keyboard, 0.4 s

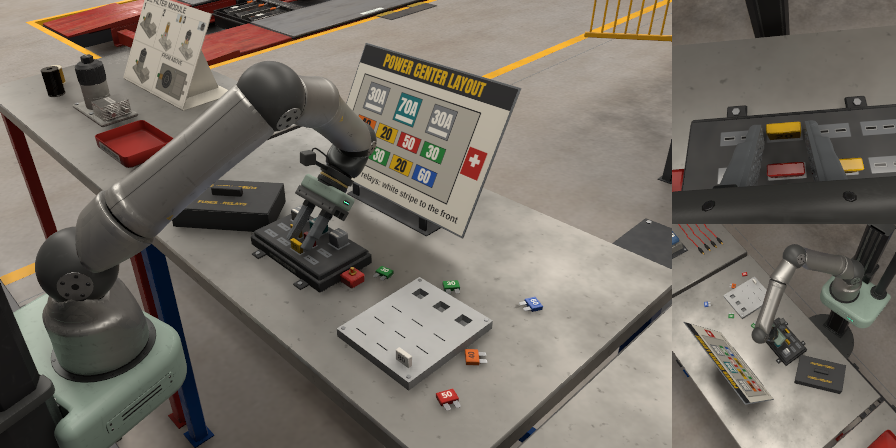R -107 711 1051, -53 71 -46, -65 0 76, 35. Base. Camera 767, -3 54 84, 100 5 0

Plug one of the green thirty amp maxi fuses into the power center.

> d2 r4 w1
